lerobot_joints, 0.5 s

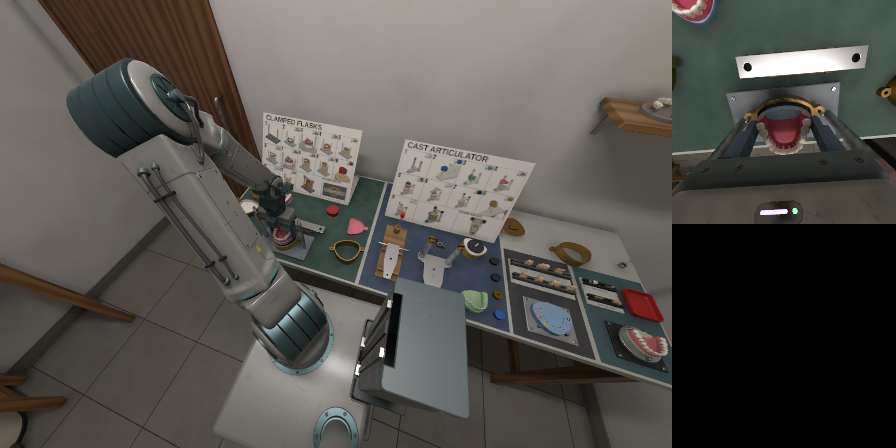R joints 25 32 -38 132 42 28 -4, 257 -308 69, 0 0 -100, -100 5 0, 75. Torso joints 580. Base. Head -74 54. Camera -56 79 732, 17 -57 -80, -96 -28 0
{"j1.pos": 24.6, "j2.pos": 31.8, "j3.pos": -37.6, "j4.pos": 132.2, "j5.pos": 42.2, "j6.pos": 28.1, "j7.pos": -3.7, "grip.pos": 68, "t1.pos": 580.0, "forward.pos": 0.0, "left.pos": 0.0, "turn_left.pos": 0.0, "pan.pos": -73.5, "tilt.pos": 53.5}

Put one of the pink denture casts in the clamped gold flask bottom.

{"j1.pos": 25.9, "j2.pos": 32.3, "j3.pos": -37.3, "j4.pos": 131.5, "j5.pos": 42.3, "j6.pos": 29.4, "j7.pos": -4.4, "grip.pos": 59, "t1.pos": 580.0, "forward.pos": 0.0, "left.pos": 0.0, "turn_left.pos": 0.0, "pan.pos": -73.5, "tilt.pos": 53.5}
